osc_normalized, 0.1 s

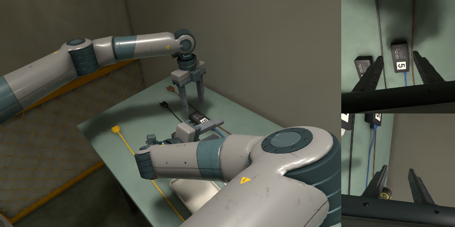R 682 27 142, 95 5 -31, 31 -1 95, 51. L 766 219 86, 0 -12 -99, 100 -1 0, 72. Camera 297 -308 663, 42 63 -65, 77 -63 -11

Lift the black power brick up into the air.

[0.000, 0.000, 0.000, 0.000, 0.000, 0.000, 0.21, 0.010, 0.003, -0.074, -0.005, 0.000, -0.016, -0.12]
